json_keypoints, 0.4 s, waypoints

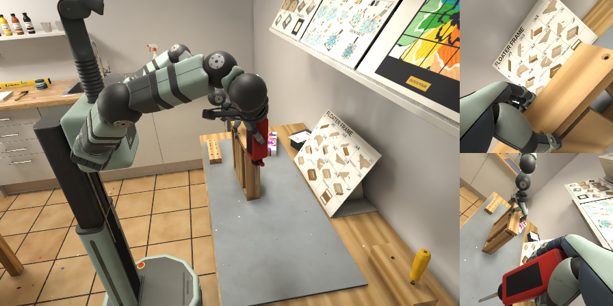R 511 -352 473, 4 14 -99, 34 93 15, 25, tips -16 18 97, 19 51 103, 7 61 105, -11 61 102. L 554 56 259, 0 1 -100, -100 -8 0, 52, tips 12 -6 105, 18 -70 105, 4 -70 105, -11 -71 102. Base. Camera 399 -969 816, 7 85 -53, 99 -13 -7
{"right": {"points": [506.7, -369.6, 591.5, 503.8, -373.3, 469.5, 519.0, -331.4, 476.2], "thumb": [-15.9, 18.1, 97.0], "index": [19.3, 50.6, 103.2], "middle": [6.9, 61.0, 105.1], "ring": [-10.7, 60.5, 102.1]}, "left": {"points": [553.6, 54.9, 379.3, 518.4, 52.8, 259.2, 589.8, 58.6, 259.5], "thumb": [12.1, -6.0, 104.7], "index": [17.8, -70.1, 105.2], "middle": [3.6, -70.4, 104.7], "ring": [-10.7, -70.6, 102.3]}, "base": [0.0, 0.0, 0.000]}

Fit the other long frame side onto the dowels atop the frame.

{"right": {"points": [508.9, -369.7, 591.9, 508.5, -366.3, 471.0, 518.6, -338.8, 475.4], "thumb": [9.4, 64.5, 77.6], "index": [16.5, 30.3, 92.2], "middle": [4.4, 45.8, 99.9], "ring": [-8.8, 50.7, 99.3]}, "left": {"points": [555.7, 54.9, 382.2, 518.0, 52.9, 262.4, 591.8, 58.9, 261.9], "thumb": [12.0, -4.5, 104.6], "index": [17.8, -71.2, 105.2], "middle": [3.6, -71.5, 104.7], "ring": [-10.7, -71.6, 102.3]}}
